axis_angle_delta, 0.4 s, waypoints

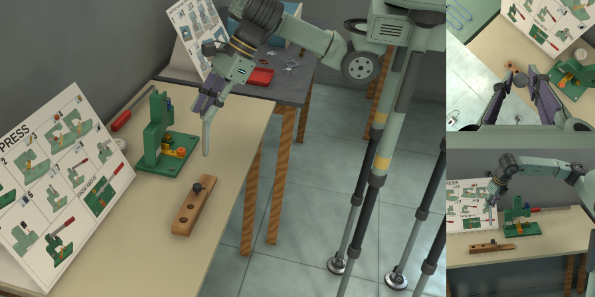R 553 485 285, 38 34 -86, 67 -75 0, 29. Base. Camera 299 1324 788, 20 -80 -57, -96 -27 4

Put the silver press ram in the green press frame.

position: 1.4 -5.5 5.1; rotation: -0.19 -0.07 -0.98 2.2; gripper: 0.2
base: 0.0 0.0 0.0
